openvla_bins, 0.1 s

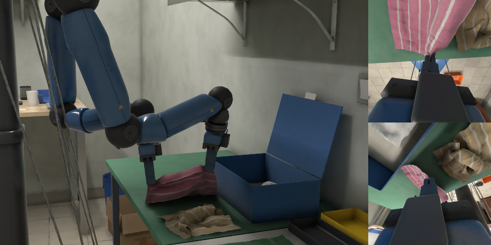R 81 137 1457, -12 93 34, -26 30 -92, 2. L -106 182 1475, 11 98 19, 8 18 -98, 2. Base. Camera 1334, 0 -98 -18

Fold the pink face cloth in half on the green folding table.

126 124 127 129 138 127 0 126 120 134 131 143 128 0 128 128 128
